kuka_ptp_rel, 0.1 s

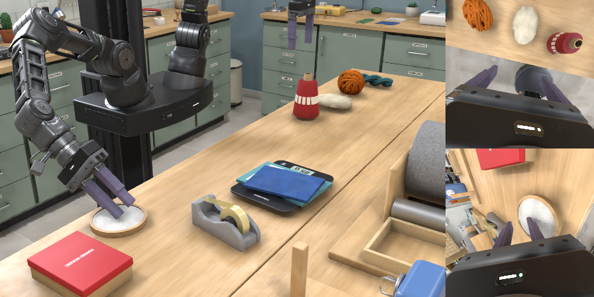R joints 86 40 45 76 12 43 4, 529 -627 44, 72 19 -66, -64 -17 -75, 37. L joints -74 20 -93 98 1 76 -18, 441 320 211, 0 0 -100, 0 -100 0, 110. Torso joints 527. Camera 1251 -1253 589, -54 74 -41, 81 59 -1

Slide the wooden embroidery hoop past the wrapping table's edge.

R: PTP_REL {A1 3.89, A2 -0.78, A3 2.34, A4 2.29, A5 0.01, A6 0.23, A7 -1.24}
R: GRIP(38.2)
L: PTP_REL {A1 -0.18, A2 -0.01, A3 -0.14, A4 -0.25, A5 -0.02, A6 0.30, A7 0.03}
SET_torso({t1 -1.8})
